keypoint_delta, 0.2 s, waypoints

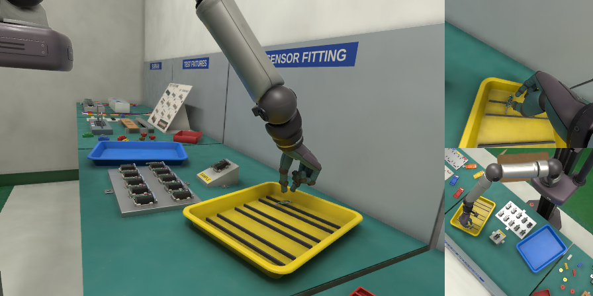R 185 242 652, -11 98 14, 90 4 43, 3, tips 15 33 125, 16 60 126, 6 43 74, -10 40 66, -21 40 59. Base. Camera 1096, 2 23 97, 100 -7 0

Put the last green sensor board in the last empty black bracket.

R500502500504500503496499499t500500500i500500500m500500500r500499500l500500500 B500500500
